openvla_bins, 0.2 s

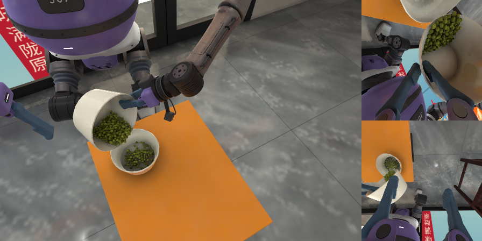R -310 30 436, -1 55 84, -98 17 -12, 100. L -162 -55 686, -85 23 47, -21 66 -72, 5. Camera 1159, 1 -55 -84

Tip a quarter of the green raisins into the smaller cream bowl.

128 128 128 128 128 128 255 128 128 128 128 128 128 0
